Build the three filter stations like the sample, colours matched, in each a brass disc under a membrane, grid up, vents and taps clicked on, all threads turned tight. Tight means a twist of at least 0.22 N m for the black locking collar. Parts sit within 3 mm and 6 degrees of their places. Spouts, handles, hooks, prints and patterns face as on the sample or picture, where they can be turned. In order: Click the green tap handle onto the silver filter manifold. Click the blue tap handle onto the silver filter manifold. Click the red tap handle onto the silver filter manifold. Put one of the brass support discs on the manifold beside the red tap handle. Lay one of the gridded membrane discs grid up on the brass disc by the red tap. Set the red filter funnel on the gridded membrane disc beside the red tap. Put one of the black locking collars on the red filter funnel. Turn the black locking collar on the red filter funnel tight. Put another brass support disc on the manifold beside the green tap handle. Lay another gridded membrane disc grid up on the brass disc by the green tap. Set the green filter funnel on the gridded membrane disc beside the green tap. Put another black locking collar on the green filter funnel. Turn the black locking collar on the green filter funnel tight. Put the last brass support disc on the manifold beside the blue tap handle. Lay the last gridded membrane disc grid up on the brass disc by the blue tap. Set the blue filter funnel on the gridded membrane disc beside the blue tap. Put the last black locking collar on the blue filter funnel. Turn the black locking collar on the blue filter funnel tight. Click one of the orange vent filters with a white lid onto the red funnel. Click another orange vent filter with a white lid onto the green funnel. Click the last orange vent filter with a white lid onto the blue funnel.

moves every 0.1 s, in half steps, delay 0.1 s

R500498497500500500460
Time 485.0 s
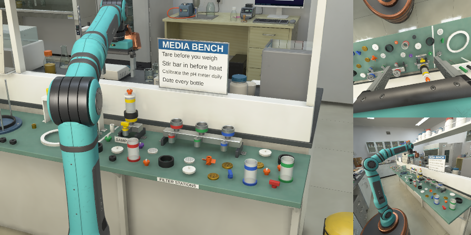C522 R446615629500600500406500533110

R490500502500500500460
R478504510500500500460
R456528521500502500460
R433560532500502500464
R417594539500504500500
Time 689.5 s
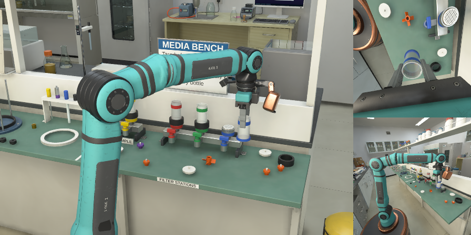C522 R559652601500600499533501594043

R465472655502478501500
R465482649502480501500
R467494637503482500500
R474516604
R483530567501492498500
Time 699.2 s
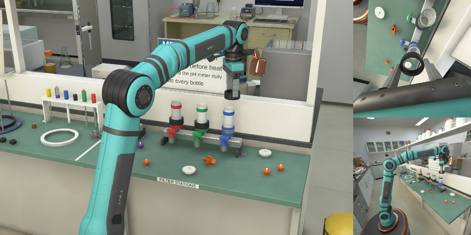C522 R552638637501600500479500598059

R496502499
hold
hold
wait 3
R497522500
R496546499
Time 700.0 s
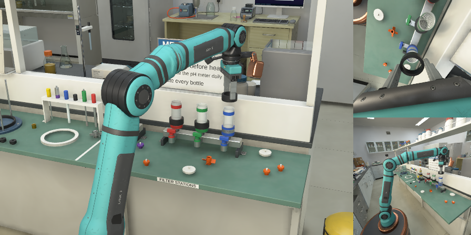C522 R551640638500600500478500597059

R496562499
R496558499
R496546499
R498538499
R497536497
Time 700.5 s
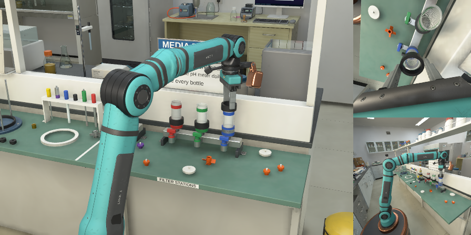C522 R550651638499600500478500597059

R498538499
R498548499
R497556500
R498556499
R497550500
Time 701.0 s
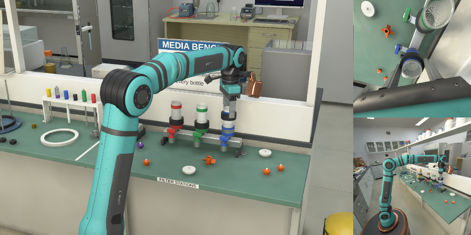C522 R551660638499600500478500597059

R498540499
R498530499
R498524499
R498518499
R497512500
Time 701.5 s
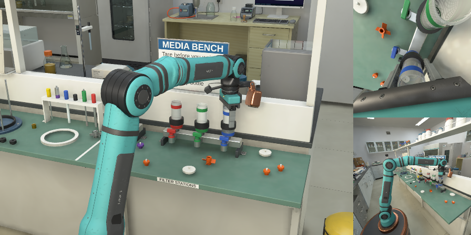C522 R551669638499600500478500597059

hold
hold
R498502499501546498500
R498502499501592498500
R498502499500628500500
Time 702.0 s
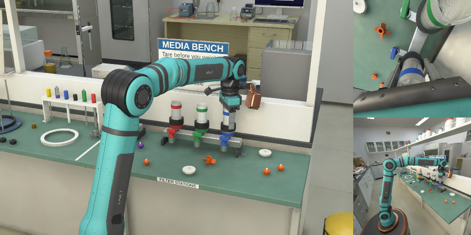C522 R551671638500600500482500598059

R498502499500638500500
R498502499500640500500
R498502499500642500500
R498502499500642500500
R498502499500642500500
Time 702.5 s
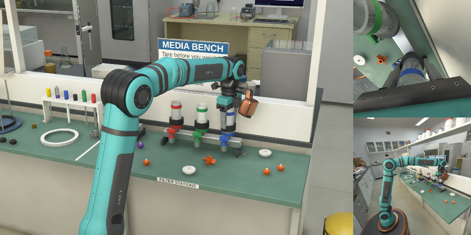C522 R551671638500600500571500571059

R498502499500640500500
R498502499500634500500
R498502499500596500500
R498502499500552500500
hold
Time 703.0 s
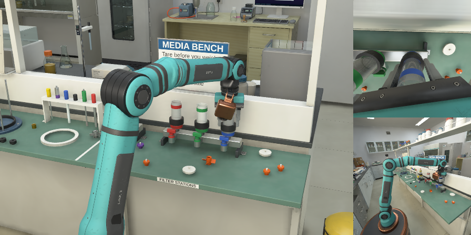C522 R551671638500600500598500483059

hold
hold
R498500499500456500510
R498500499500410500509
R498498499500374500500
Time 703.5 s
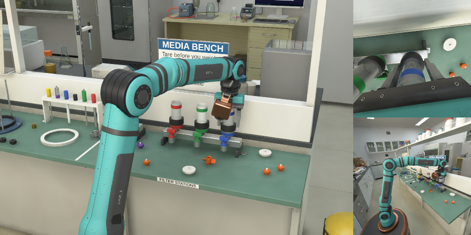C522 R551671638500600500598500480069

R497496497500362500500
R497496497500360500500
R497496500501360498500
R497494500501360498500
R497494500501360498500
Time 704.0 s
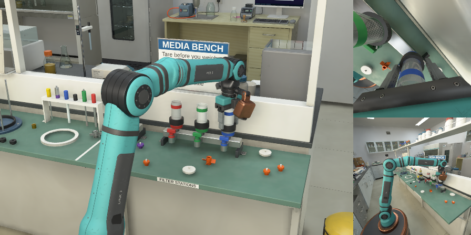C522 R551671638499600500573500569068

R497494497500360500500
R498496499500368500500
R498496499500406500500
R498498499501448498500
hold
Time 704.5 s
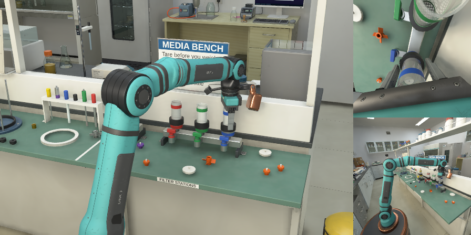C522 R551671638499600500485500599068

hold
hold
hold
R498496499500546500460
R498496499500592500460
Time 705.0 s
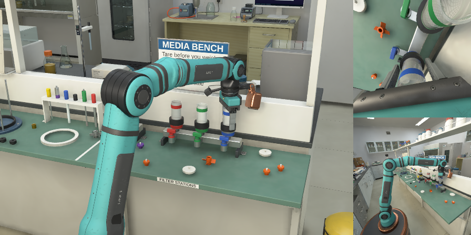C522 R551671638500600500478500598068

R497496500500628500460
R497496500500638500490
R497496500500640500490
R497496500500640500490
R497496500500640500500
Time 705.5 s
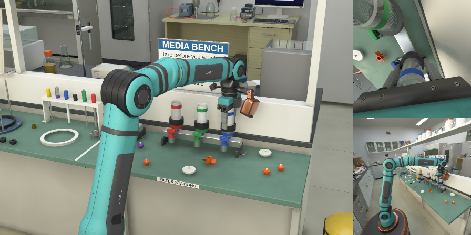C522 R551671638500600500563500577059

R497496500500638500500
R497496500500638500500
R497496500500632500500
R497496500500594500500
R500496500500550500500
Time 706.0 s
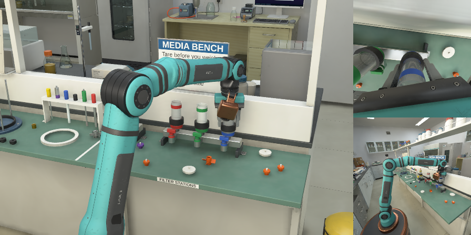C522 R551671638500600500599500489059

hold
R500496500500504500500
hold
hold
hold
R499496502500454500510
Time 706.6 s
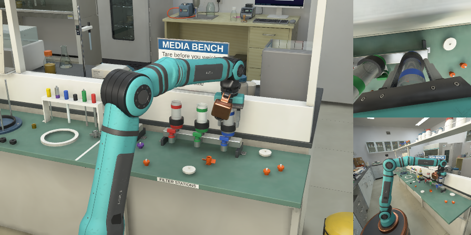C522 R551671638500600500597500476059

R499496502500408500509
R499496502500372500500
R498496499500362500500
R497496497500360500500
R497496497501360498500
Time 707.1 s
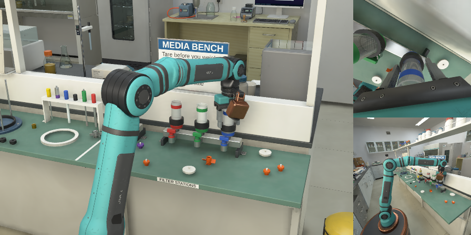C522 R551671638500600500590500544068

R497498497501360498500
R498498499501362498500
R498496499500362500500
R497496500500368500500
R496496499500406500500
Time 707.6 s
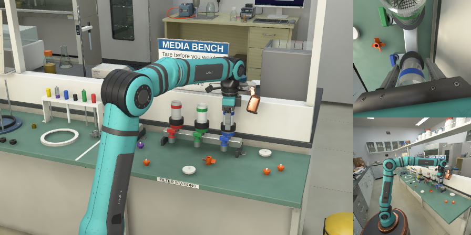C522 R551671638500600500510500600068

R496498499500448500500
hold
hold
R498496499
hold
R498496499500526500460
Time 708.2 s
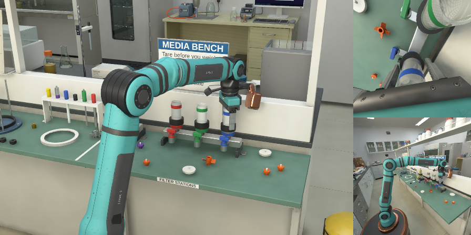C522 R551671638500600500477500597068

R498498499500568500460
R498498499500608500460
R498498499501632498490
R498498499500638500490
R498498499500640500490
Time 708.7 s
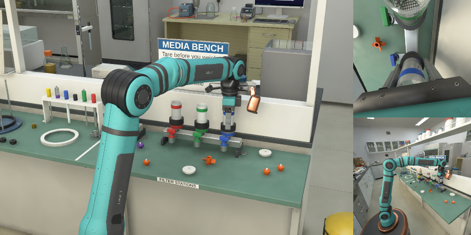C522 R551671638500600500527500596059

R498498499500640500500
R498498499500640500500
R498498499500640500500
R498498499500640500500
R498498499500614500500
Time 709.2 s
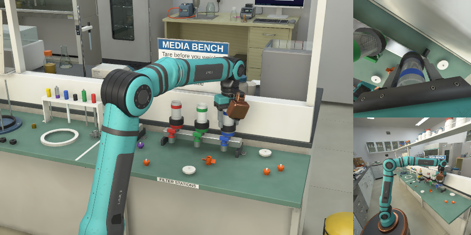C522 R551671638500600500596500527059

R498498499500572500500
hold
hold
hold
hold
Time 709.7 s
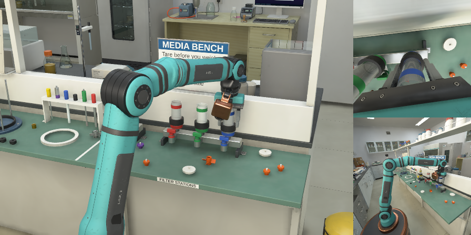C522 R551671638500600500597500476059

R498498499500454500510
R498498499500408500500
R498498499500372500500
R498496499500362500500
R498496499501360498500
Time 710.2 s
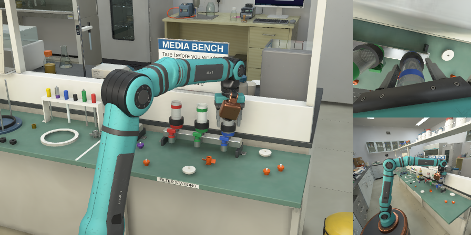C522 R551671638500600500599500515069

R498496499501360498500
R498496499501360498500
R496496499500362500500
R497498500500362500500
R497498500501368498500
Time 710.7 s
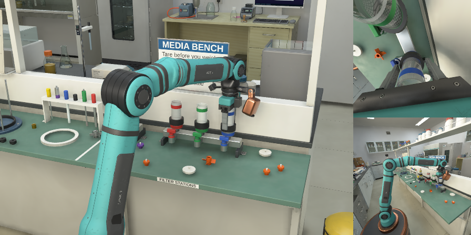C522 R551671638500600500539500592069

R498498499501406498500
R497496497501450498500
hold
hold
R498498499500500500500
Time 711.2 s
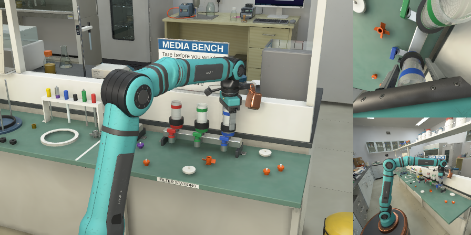C522 R551671638500600500478500598069

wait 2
R498496499500546500460
R498496499500590500460
R497496497500626500460
R497496497500636500490
R498496499500640500490
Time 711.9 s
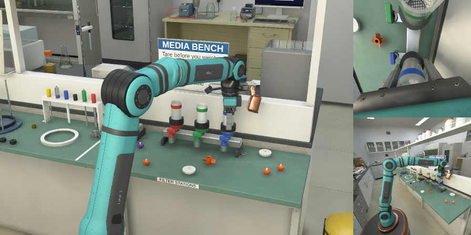C522 R551671638500600500517500599059

R498496499500640500490
R497496500500640500500
R497496500500640500500
R497496500500640500500
R498496499500632500500
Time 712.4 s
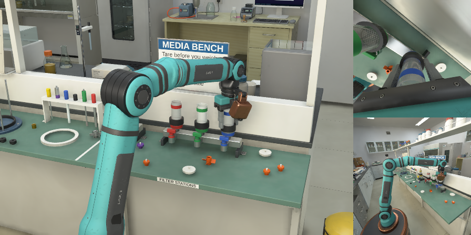C522 R551671638500600500593500537059

R500496500500594500500
R500496500500550500500
hold
hold
hold
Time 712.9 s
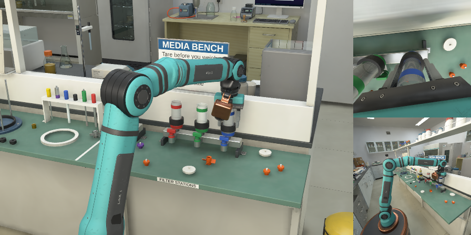C522 R551671638500600500597500476059

R500496500500454500510
R500496500500410500509
R498498499500372500500
R496498499500362500500
R496498499500360500500
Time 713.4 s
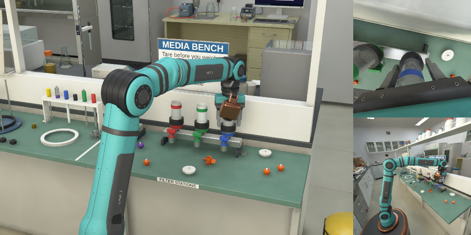C522 R551671638500600500599500515068

R497496500500360500500
R498496499501362498500
R498496499501362498500
R497498497501362498500
R497498497500368500500
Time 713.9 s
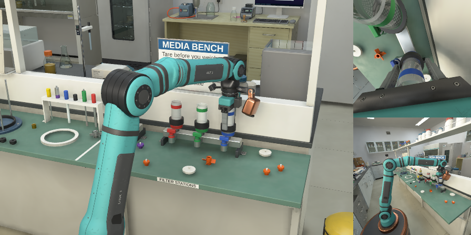C522 R551671638500600500539500592068

R498498499500406500500
R498496499500448500500
hold
hold
hold
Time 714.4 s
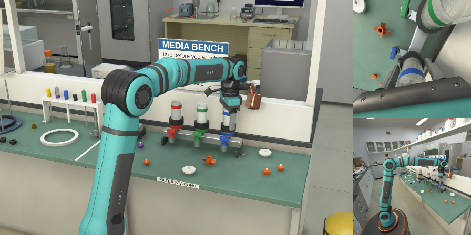C522 R551671638500600500478500597068

hold
R497498500500546500460
R497498500500592500460
R497498500500628500460
R498498499500638500490
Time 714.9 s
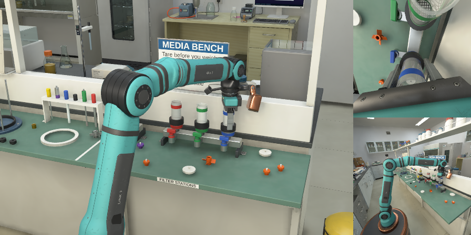C522 R551671638500600500508500600059

R498498499500638500490
R498498499500640500490
R498498499500640500500
R498498499500640500500
R498498499500640500500
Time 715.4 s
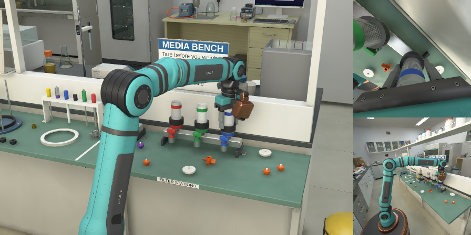C522 R551671638500600500589500546059

R498498499500632500500
R500498500500594500500
R500498500500550500500
hold
hold
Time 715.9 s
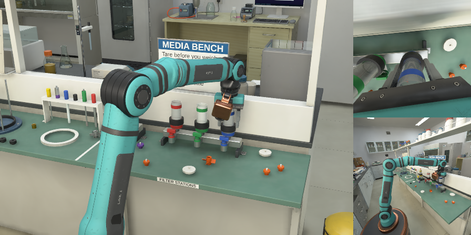C522 R551671638500600500597500476059

hold
R500498500500454500510
R500498500500408500509
R498498499500372500500
R497496497500362500500
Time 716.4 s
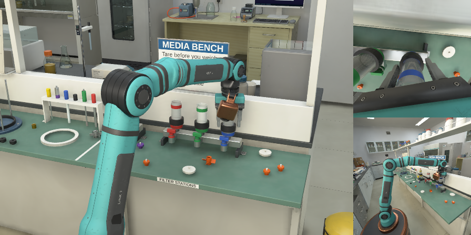C522 R551672638500600500600500506068

R496496499501362498500
R497496500501360498500
R497498500501360498500
R498498499500360500500
R497498497498362499500
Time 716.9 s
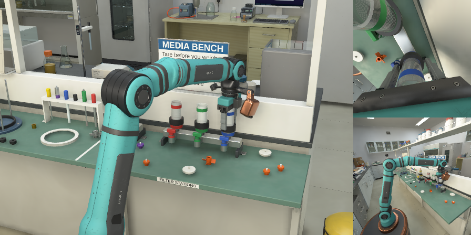C522 R551671638500600500548500588068

R497498497500368500500
R496496499501406498500
hold
R498496499501484498500
hold
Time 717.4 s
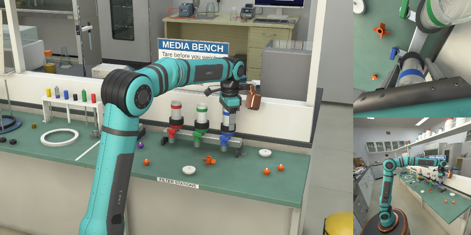C522 R551671638500600500479500598068

R498498499
hold
R497498500500524500460
R498498499500568500460
R498498499500608500460
R498498499500632500490
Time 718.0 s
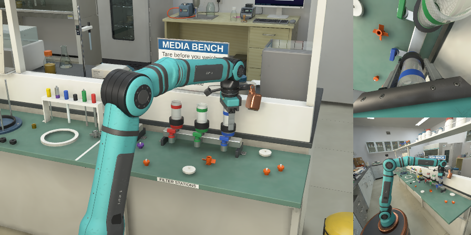C522 R551672638500600500490500600059

R498498499500638500490
R498498499500640500490
R498498499500640500500
R498498499500640500500
R498496499500640500500
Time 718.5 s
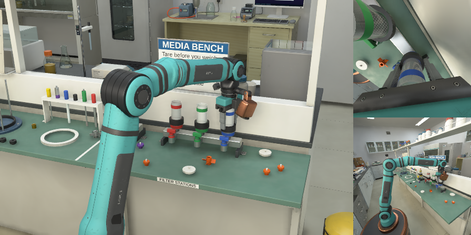C522 R551672638500600500578500563059

R498496499500638500500
R498496499500614500500
R498496499500572500500
hold
hold
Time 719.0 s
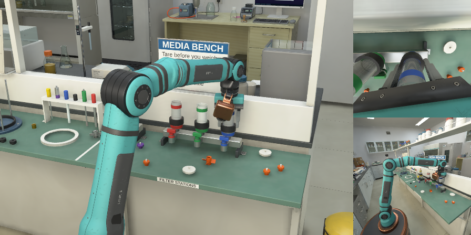C522 R551672638500600500598500480059

hold
hold
R498496499500454500510
R498496499500408500509
R498496499500372500500
